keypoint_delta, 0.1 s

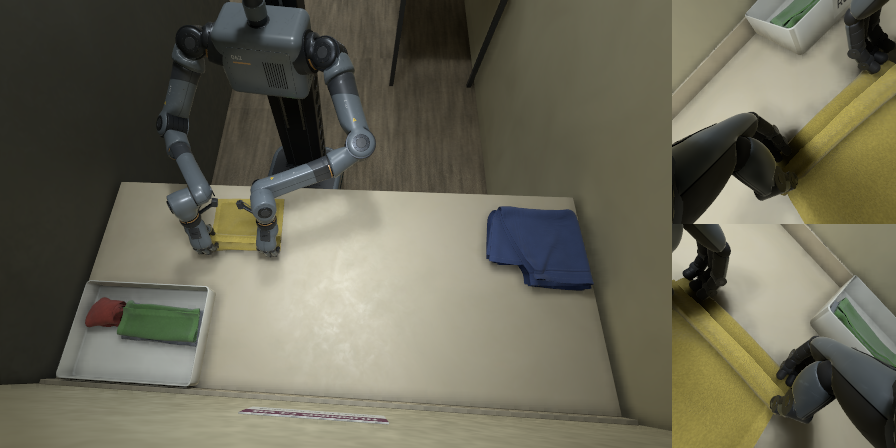R -480 1158 432, -2 95 30, 12 30 -95, 24, tips 17 26 124, 25 67 124, 6 67 124, -14 67 121. L -275 1161 423, 5 95 30, 15 -30 94, 25, tips 16 -26 123, 25 -67 124, 6 -67 124, -14 -68 121. Base. Camera 1196, -3 92 39, 100 4 0

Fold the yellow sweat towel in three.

R499502512501502495500499503t500500500i500501500m500501500r500500500 L501502512499500498499500498t500500500i500500500m500500500r500500500 B500500500
